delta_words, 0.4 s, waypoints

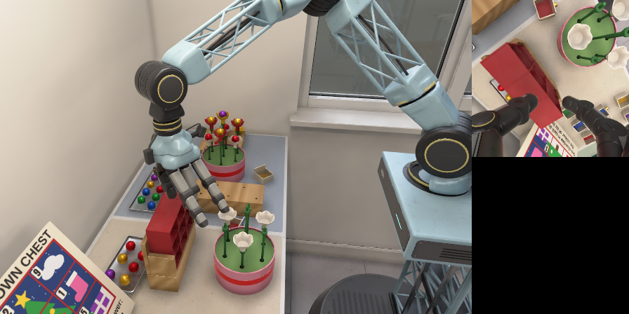R -133 528 640, 5 100 -4, 71 -7 -70, 35, tips 0 -31 176, 30 125 157, 0 28 178, -30 123 159. Base. Camera 786, 0 54 84, 100 0 0

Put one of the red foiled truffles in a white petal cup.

R left 136 down 19 away 48 tipnear 1 cw 28 tipright 1 open 1t500501500i500500500m500501500r500502498
